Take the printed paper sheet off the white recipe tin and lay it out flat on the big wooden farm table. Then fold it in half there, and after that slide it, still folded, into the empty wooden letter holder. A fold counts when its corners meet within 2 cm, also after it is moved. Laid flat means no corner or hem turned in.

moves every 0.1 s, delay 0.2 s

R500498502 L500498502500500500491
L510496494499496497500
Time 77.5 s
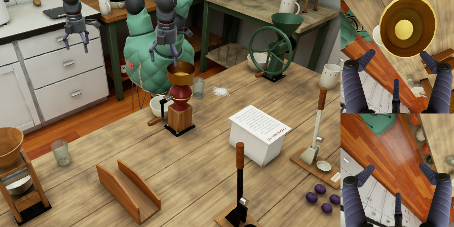C539 R394660570500600500564500424102e411572652 L497652528500600500564500424102e527558603

L526491481498491493481
L541488470497485488500
R500499501 L549485463497482486472
L552485461497481485500
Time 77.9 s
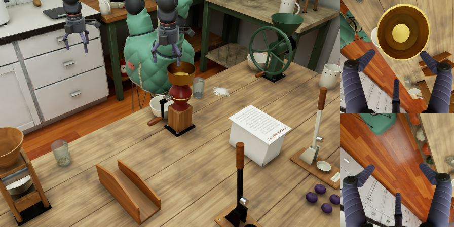C539 R394659570500600500564500424102e411572652 L501650524504600499568497427101e527558602

L553485461497481484483
L553487462497481484500
L552491463497480484489
L550496463496480484500
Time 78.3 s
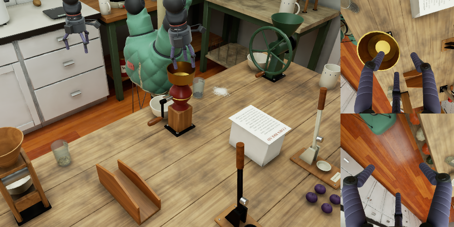C539 R394660570500600500564500424102e411572652 L517646512520598499580483443065e525559595

L549503465496480483493
L546510467497481483500
L543517469497481483500
L540523472497481484500
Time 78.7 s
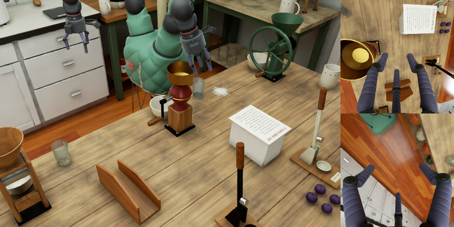C539 R394660570500600500564500424102e411572652 L533646500536593503587468462051e523562583

L537528474496481484497
L535532477496481484500
L532537479496481484500
L531543480496481484500
